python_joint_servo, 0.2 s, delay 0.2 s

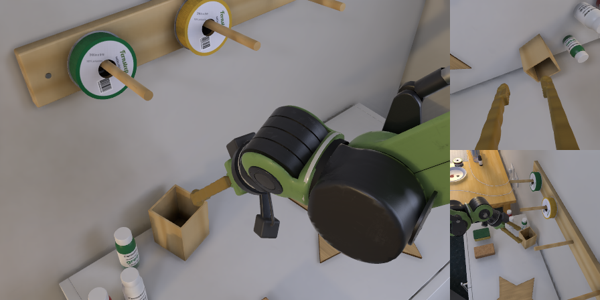R joints -59 21 142 -15 57 29, 450 573 171, 46 36 -81, -57 82 4, 56. Torso joints 255. Camera -30 502 732, 71 9 -70, 11 -99 -1
arm.servo_j([-1.035, 0.364, 2.487, -0.263, 0.986, 0.514])
arm.gripper.move(0.056)
torso.move(0.255)

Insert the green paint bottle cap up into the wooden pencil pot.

arm.servo_j([-1.185, 0.439, 2.540, -0.392, 0.899, 0.582])
